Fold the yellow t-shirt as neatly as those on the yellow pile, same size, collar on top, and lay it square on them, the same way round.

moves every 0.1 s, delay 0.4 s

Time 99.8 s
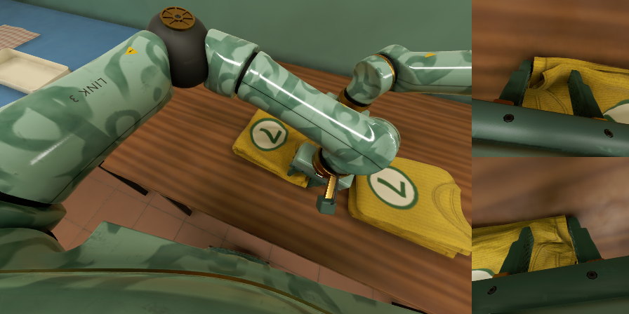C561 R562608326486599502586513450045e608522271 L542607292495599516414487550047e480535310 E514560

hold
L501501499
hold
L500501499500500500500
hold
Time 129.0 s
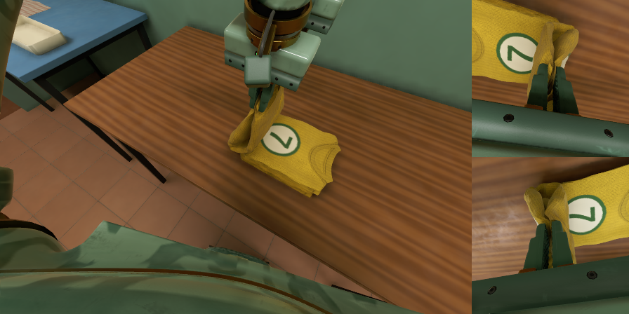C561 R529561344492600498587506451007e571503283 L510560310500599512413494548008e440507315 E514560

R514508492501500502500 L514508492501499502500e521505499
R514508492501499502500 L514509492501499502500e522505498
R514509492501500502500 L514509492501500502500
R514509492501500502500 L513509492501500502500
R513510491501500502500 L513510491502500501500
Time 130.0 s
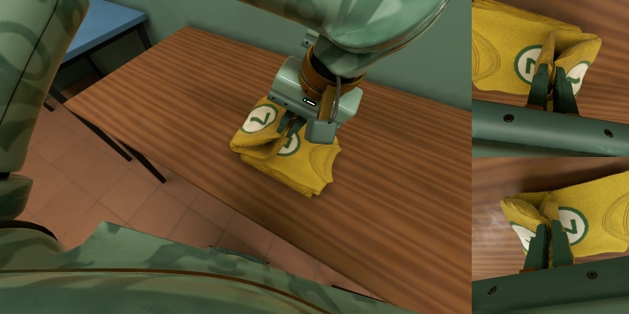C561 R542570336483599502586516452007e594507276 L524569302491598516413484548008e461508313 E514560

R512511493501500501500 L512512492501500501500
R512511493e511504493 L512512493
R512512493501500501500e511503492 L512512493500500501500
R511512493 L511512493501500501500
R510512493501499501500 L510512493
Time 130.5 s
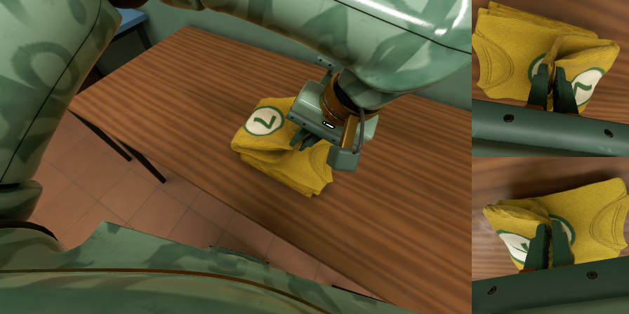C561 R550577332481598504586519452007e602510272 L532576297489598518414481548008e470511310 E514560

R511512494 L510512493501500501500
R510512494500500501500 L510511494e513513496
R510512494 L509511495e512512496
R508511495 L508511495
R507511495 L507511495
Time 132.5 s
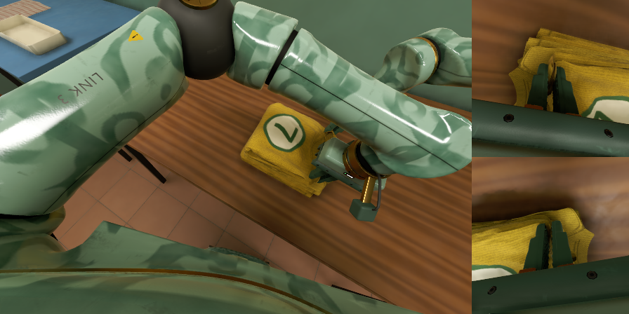C561 R566598323479598505585521452007e615520264 L548597289487597519414480547008e489526303 E514560

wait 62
R502499499499500499511 L501500499499500499511
R503499498499500498518 L503500498498500498518
R504500497499500498500 L504500498
R504500497499500498507 L503500497499500498507
R504499498499500497500 L503500497499500498500
R503499498499499497507 L503500498499500497507
R503500497499500497500 L504500497499500497500
R504500497499500498507 L504500497499500498507
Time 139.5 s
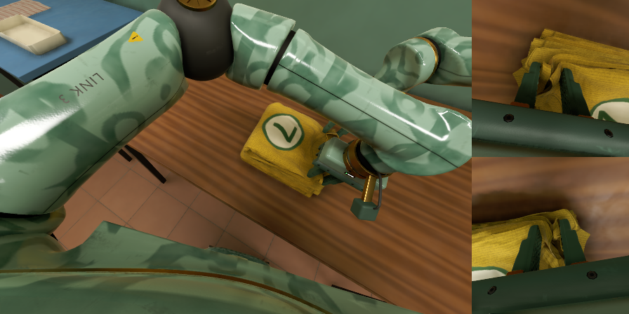C561 R567599323481598504586518452025e615520263 L549597288489598517414482548026e489527303 E514560

R504500497499500498500 L504500497499500498500
R504500498498500498507 L504500497498500498508
R503500498498500497500 L503500498498500497500
R503499498499500497507 L503500498499500497507
R503499497499500497500 L503500497499500498500
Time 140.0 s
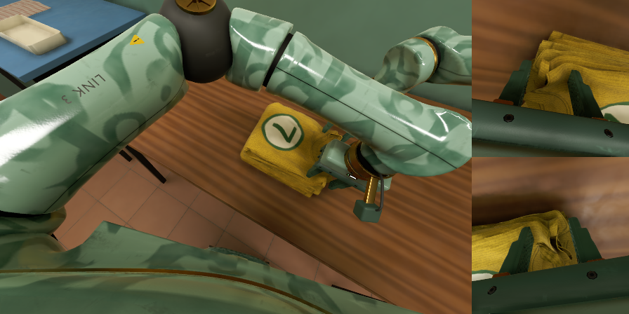C561 R569599321486599502587513452046e614518264 L551598287493599515413487548047e488528304 E514560

R504500497499500498500 L504499497499500498500
R502500498
hold
hold
hold
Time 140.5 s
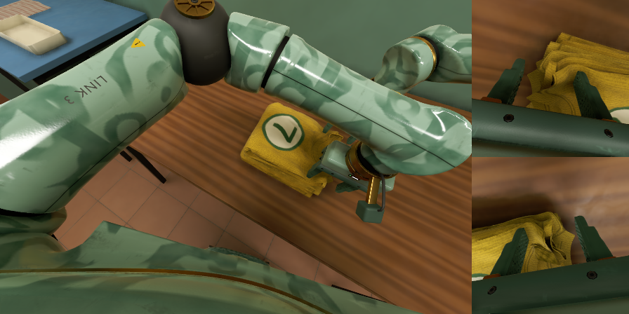C561 R571599320490600499587508452060e613517264 L553598286498599513413492548062e488529304 E514560

hold
R500495499500500499500 L500495499
R501489499499500499500 L501490498500500499500
R501484499499500499500 L501485498499500498500
R500482500499500499500 L500482498
R499480501499500498500 L498480499499501499500
R498479500 L497479500e494492503
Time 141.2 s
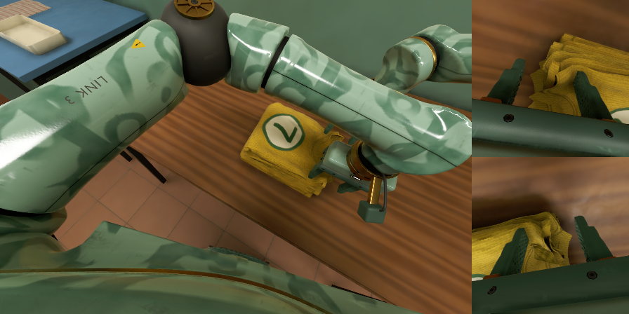C561 R572599320491600499587507451060e613516264 L554598286499599512413493548062e488529304 E514560

R496477501 L496478501500500498500e492490504
R494477503499499499500 L495477502499499498500
R493477504499499498500 L492478503
R492478505499500498500 L490479504499500499500
R491481505 L490481504
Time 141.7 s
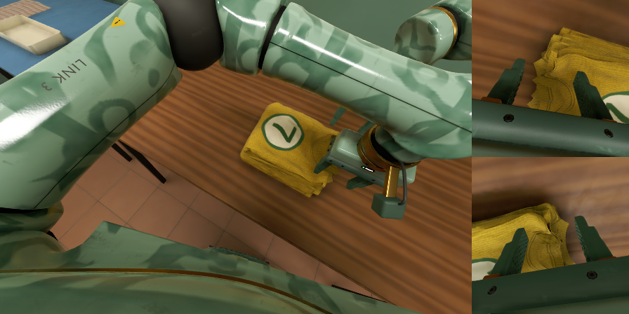C561 R572589320494600497587504451060e612511263 L553588285501599511413496549062e486524305 E514560

R490483505499500499500 L490483504499500499500
R491486505 L491486504
R493489504500500499500 L492489503500500499500
R496493502 L496493501
L499497500500500500500
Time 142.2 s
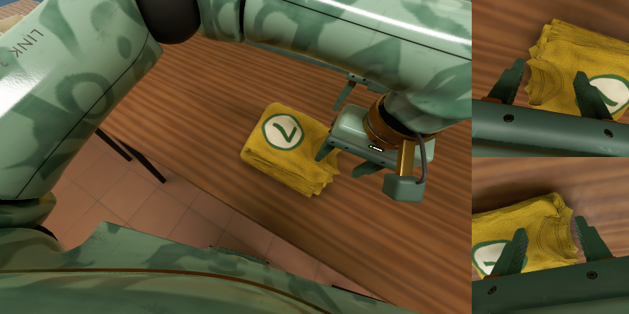C561 R569577323496600496587501452060e607505265 L549576287504599510413499549062e480517307 E514560

hold
hold
R493503501499500500500 L494503504
R485507503499500501497 L488507510501500499496
R477510505498500501500 L483510516502500499500
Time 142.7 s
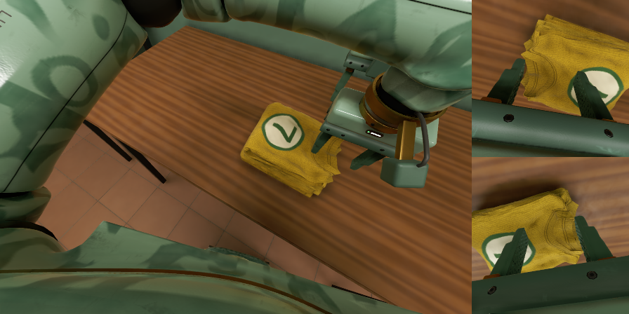C561 R566573324498600495588500452060e604503266 L547572288505599509413500549062e476514309 E514560

R473511506498500501500e482504516 L480511518502500499493e478511513
R470513506497500502500 L478513519502500499500
R468514506497500502496 L476514521503500499500
R468515507497500502500 L475515523503500499500
R468514508498500502500 L475514523503500499497
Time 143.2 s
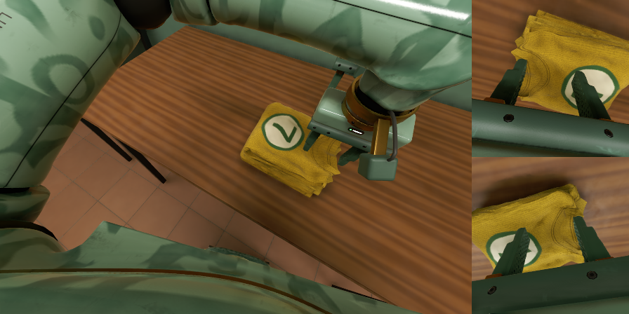C561 R562575326497600494588500452057e600505270 L543574291506599510413500549058e471516312 E514560

R469513507498500502500 L477513521503500499500
R472512506498500502500 L479512518502500499500
R477510504498500501500 L482510515502500499500
R482508503499500501500 L486508512e483512504
R489504502 L492504507
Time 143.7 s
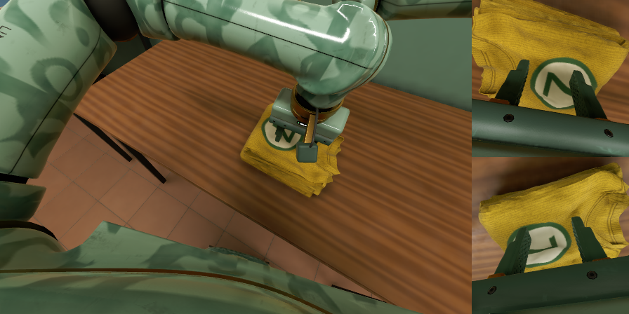C561 R544583330494599488588500452053e589510280 L530582304509598515413500549052e457522318 E514560

hold
R500499499500500500500
hold
hold
R500502500 L500502499
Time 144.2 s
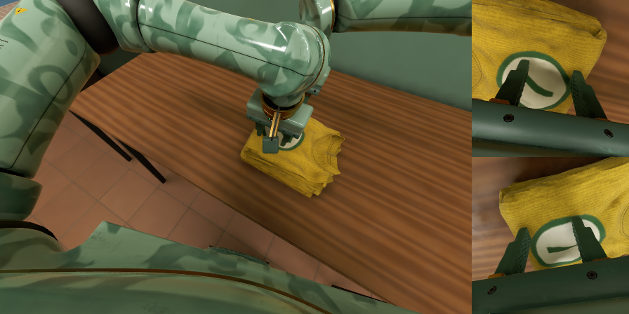C561 R533588332492599485588500452053e580515285 L522587311510598518413500549052e447528321 E514560

R500504500 L501504499
R500505499 L501505499
R500505499 L500505499501499500500
R500505499 L500505499
R500505499 L500505499
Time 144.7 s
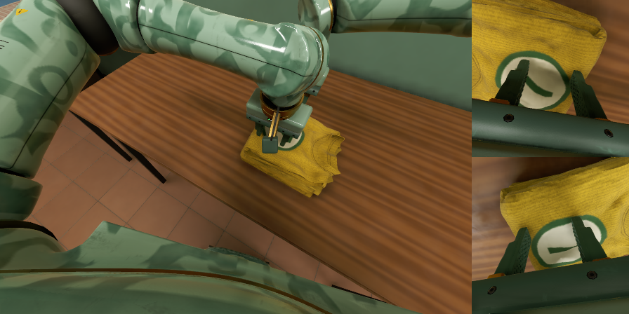C561 R533588332492598485588500452053e580515285 L522588311510598518413500549052e447528321 E514560

R500505500500500500497 L500506500
R500506500 L499506499
R500505500 L499505499
R500505499 L500505500
R500505499 L500505500
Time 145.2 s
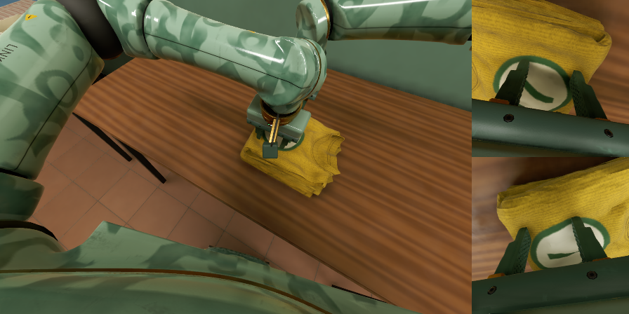C561 R533591332492598485588500452053e580517286 L522591311510598519412500548052e447530321 E514560

R500506499 L500505499
R500506500500500500503 L500506499
R500505500 L500506499
R500505500 L500506500
R500505499500501500497 L500505500
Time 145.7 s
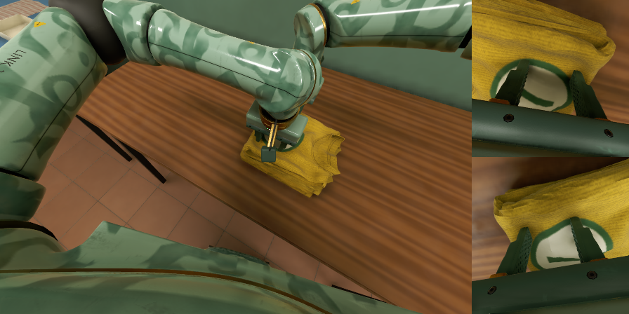C561 R533595332492598485588500452050e580518286 L522594311510598519412500548052e448532321 E514560

R500506499 L500505499
R500506500500500500500 L500506499
R500506500 L500506499
R500506500 L499506500
R500506500 L499506500
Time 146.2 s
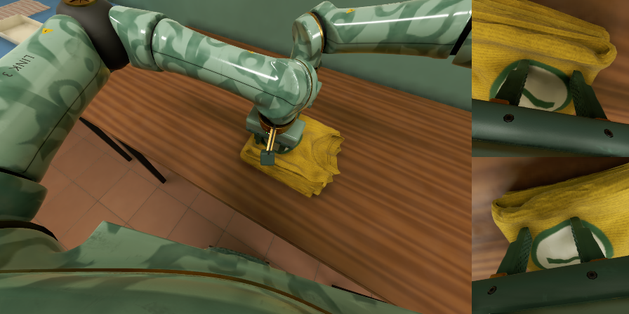C561 R533597332492598485587500451050e580520287 L522597311510598519412500548052e448534321 E514560

R500506500500500500503 L500506500
hold
L500503499
hold
hold
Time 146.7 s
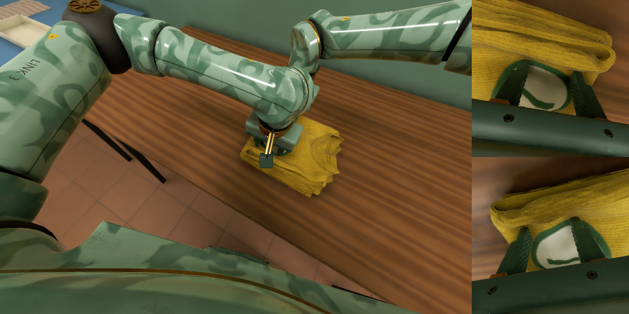C561 R533600332491598484587500451050e580522287 L522599312510598519412500548052e448536321 E514560

hold
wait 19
R501496500 L500495500
R501489500 L500488500
R501483499 L500482500
R500480499501500500497 L500480499499501500500
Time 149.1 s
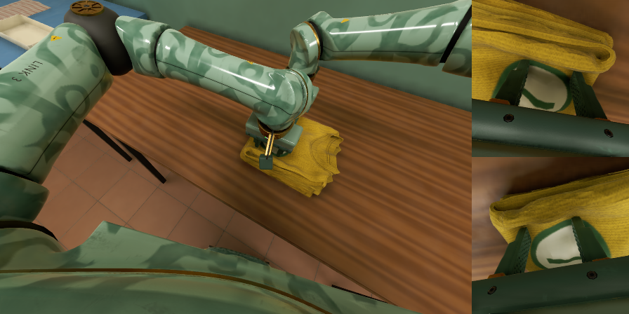C561 R533601332491598484587500451053e580523287 L522600311510598519412500548052e448537321 E514560

R501479500 L500479499
R502479500 L500479499
R505480499501500499500 L503480497499500501500
R508481499502500498500 L505481494498500501500
R514482497503500498500 L509482490497500501500e511490497
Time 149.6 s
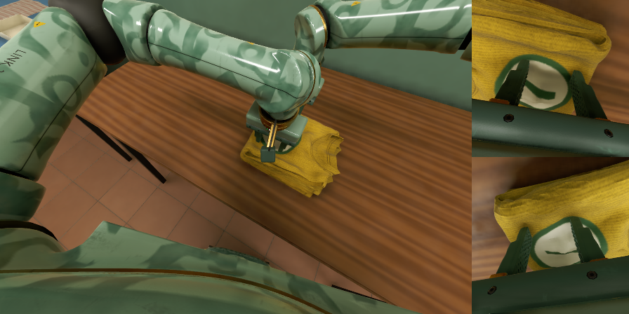C561 R533594332491599485587500452050e581519286 L522593311510598518413500549052e447532321 E514560

R518483496503500498503 L513482486497500502500
R522484494503500499500 L516484483
R525485493502500499500 L518485481498500501500
R527487493502500498500 L520487480498500501500
R528489493502500498500 L522489479498500501500
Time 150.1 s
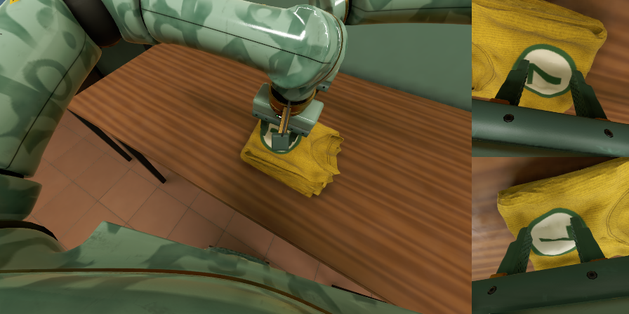C561 R537585332493599488587500451050e584512283 L524584309509598515413500549052e450525320 E514560

R528492492502500499500 L521492479498500501500
R527494492502500499500 L520494480498500501500
R523497494502500499500 L517497482
R518497495 L514498486499500500500
R510498497500500499500e504494493 L508499492
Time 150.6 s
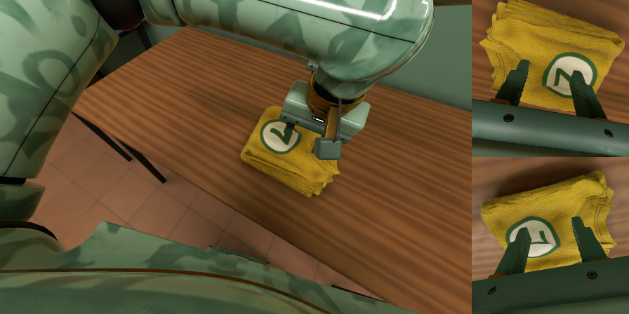C561 R552577328496600493587500451053e594506276 L535576298506599511413500549052e462518316 E514560

R504499498500500499500e499495498 L503499497
hold
hold
R500505499500500500503 L500505499500500500503e501508502
R500511499500500500506 L501511499500500500506
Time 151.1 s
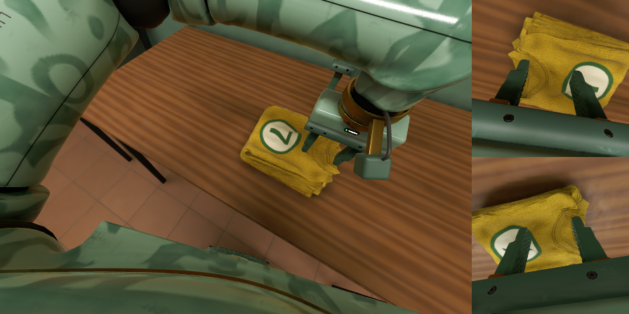C561 R561576326497600495587500451053e601504269 L542575291505599509413500549052e471515311 E514560

R501517499 L501517499
R501520498500500500503 L502520499500500500504
R501521498 L502521498
R501520498 L502521498
R501518498 L501518498
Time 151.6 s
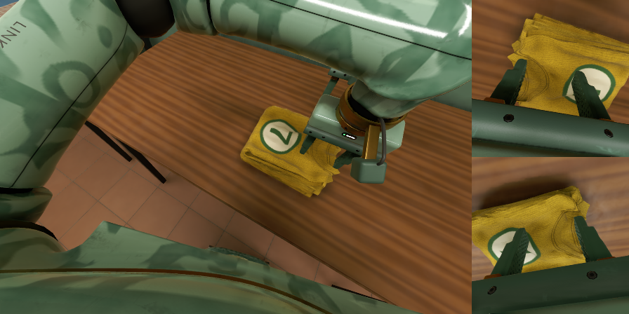C561 R561578326497600495587500452059e601505270 L543577291505599509413500549058e472518312 E514560

R500514498 L501514499
R500511499 L500512499
R500510499 L500511499
R500510500 L500510500
R500510500 L500510500
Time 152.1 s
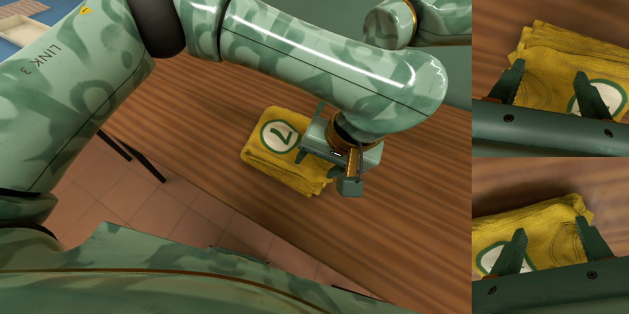C561 R562589325497600495587500452062e602510271 L544588291505599509413500549062e474525312 E514560

R499510500 L499510499
R499509499 L499509499
R500506499 L500505499
hold
L500500500
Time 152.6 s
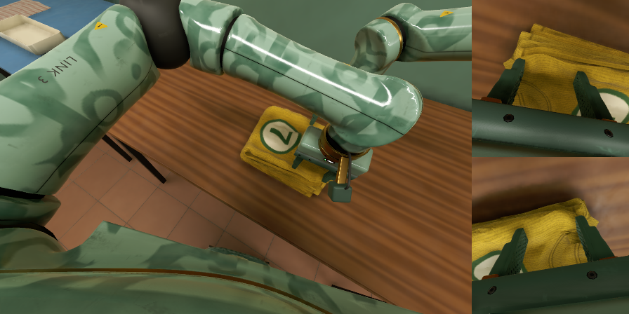C561 R562595325497600495587500452062e603513273 L544594291505599509413500549062e475529313 E514560

hold
hold
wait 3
R499501500 L500501499
R499503500 L500503499
R500505500 L499505500
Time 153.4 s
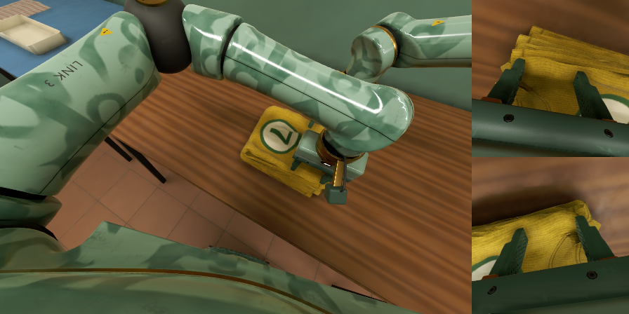C561 R562597325497600495587500452062e603515273 L544597291505599509413500549062e475530313 E514560

R500505499 L499505500500500499500
R500505499 L499506500
R500506499 L500506499
R500506500 L500506499
R500505500 L500505499
hold
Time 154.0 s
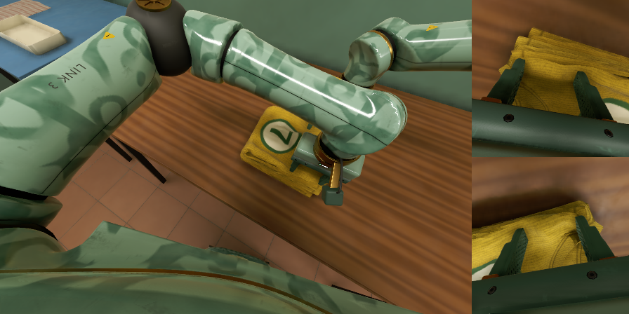C561 R562599325497600495587500452062e603516274 L544599291506599509413501549062e475532313 E514560

hold
L500501500
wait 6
R500496499 L500496500
R500491499501500499500 L500491500
R500485500 L500486500500500501500e501493499
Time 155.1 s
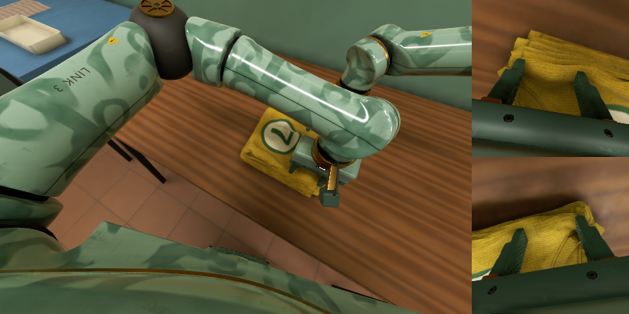C561 R562601325497600495587500452062e603517274 L544601291506599509413501549062e475533313 E514560

R499482500 L500483499e500491499
R499479499 L500479499e499487499
R499477499 L499477500e498485499
R498476501 L498476501
R496477502 L496477501
R494479503 L494479503
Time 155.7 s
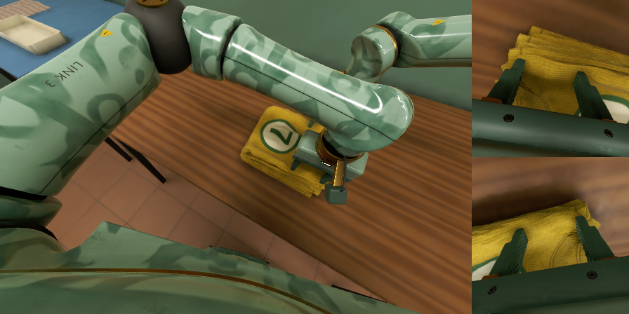C561 R562596325498600496587500452062e603514273 L544595291505599509413500549062e475530313 E514560

R492481504 L492481504
R489484506 L489484505
R487487507 L487488506
R488491507 L488491507
R490493506 L490493506
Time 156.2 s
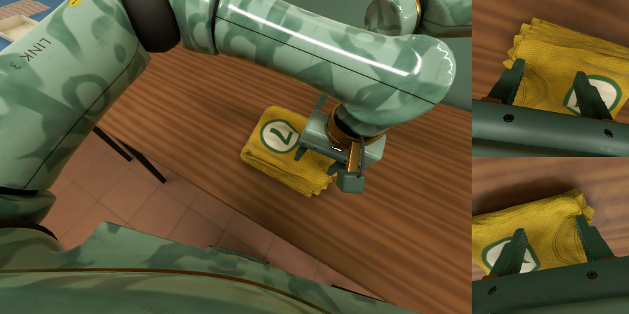C561 R560585326498600496587500452062e601508271 L542584292505599509413500549062e472522313 E514560

R494496503 L494496502
L497498500
hold
hold
R497502497499500501500 L496502502501500500500
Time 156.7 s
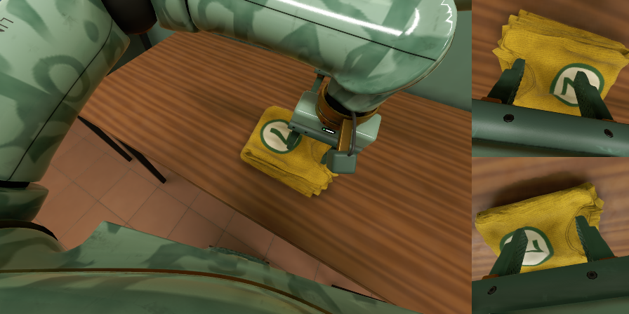C561 R555579329498600496587500452062e596506274 L537578295505599509413500549062e466518314 E514560

R494505494498500501496 L491505504
R491507492498500501500 L487507507501500499500
R489508491498500501496 L484509508501499499500e482510508
R488509490497500502500 L481510509502499499500
R488510489496500502497 L480511509502500499500
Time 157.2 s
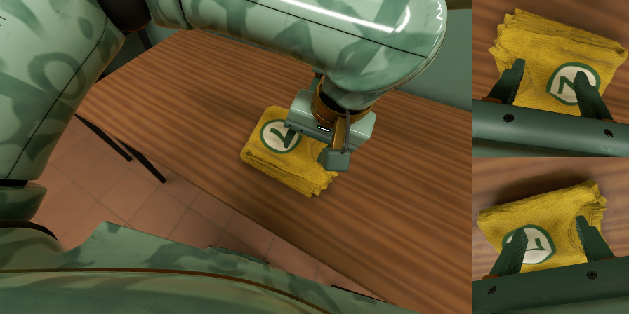C561 R553579329497600495587500451062e595506274 L535578296505599510413499549062e465517315 E514560

R488510488497500502500 L480511510
R488510488497500502500 L480511509502500499500
R488509489497500502500 L481510509
R489508490497500502500 L483509508502500500500
R491507491 L486507507
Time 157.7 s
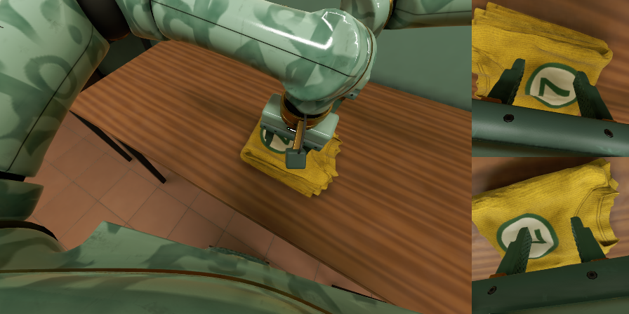C561 R548584324495599490587500451051e595508276 L526583300507599512412500548062e455522318 E514560

R493506493498500501500 L489506505501500500500
R496507496 L494508503
R498510498 L498510501
R500512499 L500511500
R500511500 L500510499
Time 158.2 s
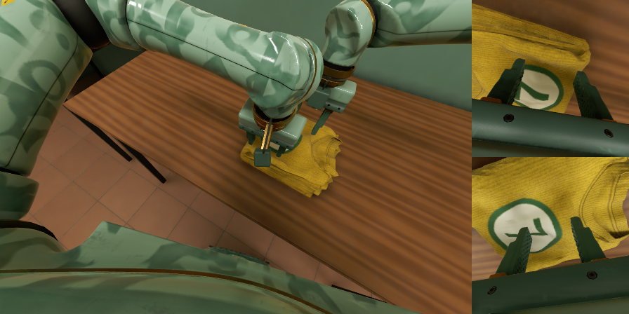C561 R542588319492599486587500452051e595511277 L517588305508599515412500548062e445525320 E514560

R500510500 L499511499
R500510500 L500510499e500512501
R500507500 L500506499
R500502499500500500497
hold
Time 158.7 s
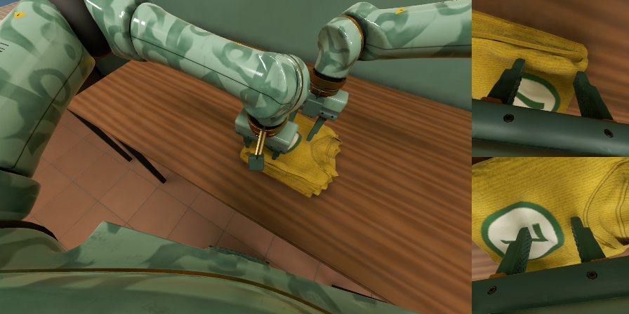C561 R541594318491598484587500451051e594514279 L516594306508599515412500548062e444529321 E514560

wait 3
R500501500 L500501500
R500503500500500500503 L500503500
R500505500 L500505499500500499500
R501505500501500500497 L500506499
R501505500 L499506500
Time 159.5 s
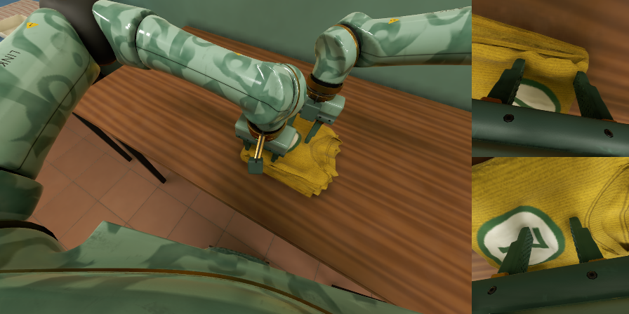C561 R542596318491598484587500451048e594516279 L516596306508599515412500548062e444532321 E514560

R500505500 L500505500
R500506500 L500505500
R500506499 L500506500
R500504499 L500505499
R500502500500500500503
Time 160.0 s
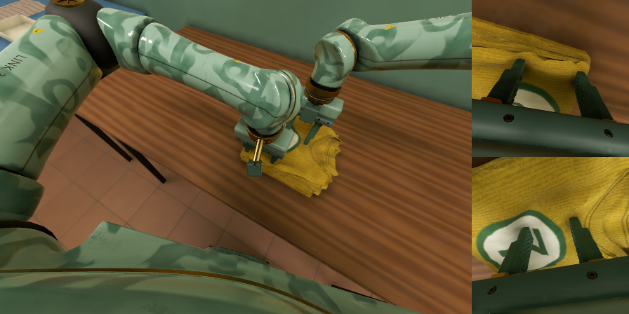C561 R542599319491598485587500452048e595518280 L516599306509598515412500548062e444534321 E514560

R500501500
L499501500
hold
hold
L500501500
